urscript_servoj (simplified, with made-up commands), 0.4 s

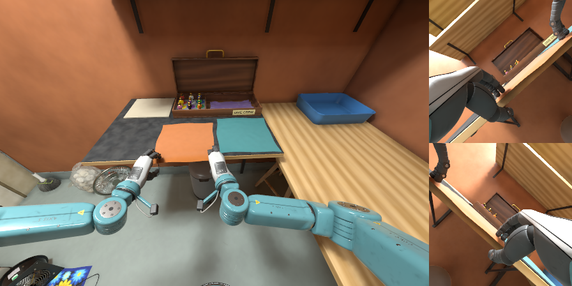R joints 53 24 -80 113 -35 -76 82, 545 -15 -5, 70 10 -71, 70 11 71, 34, tips 15 23 124, 21 72 125, 4 73 125. L joints 76 58 -108 125 -37 -68 111, 541 199 -7, 70 -9 -71, -70 9 -71, 38, tips 15 -21 125, 21 -74 126, 4 -74 126. Torso joints 228. Base. Head -3 43. Camera 184 -4 427, 73 -4 -68, -5 -100 0
right: servoj([0.9179, 0.4116, -1.3988, 1.9719, -0.6172, -1.3186, 1.4285])
right: rq_move(164)
right: set_thumb([0.015, 0.023, 0.124])
right: set_index([0.021, 0.072, 0.125])
right: set_middle([0.004, 0.073, 0.125])
left: servoj([1.3256, 1.0074, -1.8836, 2.1823, -0.6373, -1.1869, 1.9377])
left: rq_move(154)
left: set_thumb([0.015, -0.021, 0.125])
left: set_index([0.021, -0.074, 0.126])
left: set_middle([0.004, -0.074, 0.126])
set_torso([0.228])
set_base([0.000, 0.000, 0.0000])
set_head([-0.0508, 0.7499])

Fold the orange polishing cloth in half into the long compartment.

right: servoj([0.9246, 0.4099, -1.3917, 1.9707, -0.6067, -1.3162, 1.4220])
right: rq_move(193)
right: set_thumb([0.015, 0.028, 0.124])
right: set_index([0.021, 0.064, 0.125])
right: set_middle([0.004, 0.068, 0.125])
left: servoj([1.3484, 1.0057, -1.8904, 2.1825, -0.6192, -1.1838, 1.9361])
left: rq_move(190)
left: set_thumb([0.016, -0.027, 0.125])
left: set_index([0.021, -0.065, 0.126])
left: set_middle([0.004, -0.066, 0.126])
set_head([-0.0509, 0.7475])
